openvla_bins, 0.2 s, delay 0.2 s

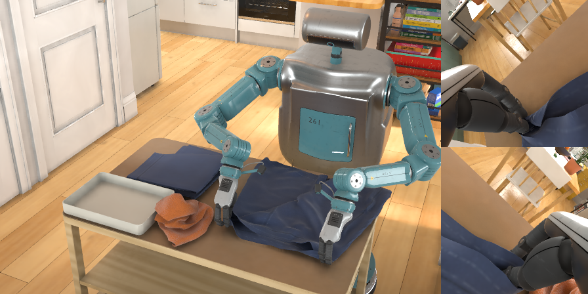R 17 226 1698, 0 88 47, -42 43 -80, 0, tips 14 40 125, 21 51 126, 4 51 125. L 294 304 1561, 0 88 47, 43 -42 80, 0, tips 15 -44 126, 22 -58 126, 4 -54 126. Base. Camera 1829, 0 -88 -47

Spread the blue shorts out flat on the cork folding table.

128 128 128 128 128 128 0 128 128 128 128 128 128 128 128 128 128 128 128 128 128 128 0 128 136 130 128 123 129 128 123 129 128 128 128
